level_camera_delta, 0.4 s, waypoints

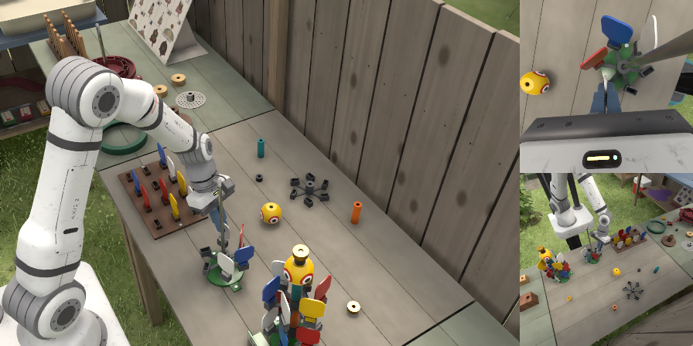R -84 974 850, 26 94 -22, -63 -1 -78, 2. Base. Camera 1939, 1 68 73, 100 -1 0

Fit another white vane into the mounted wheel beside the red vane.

R515500500500533499498
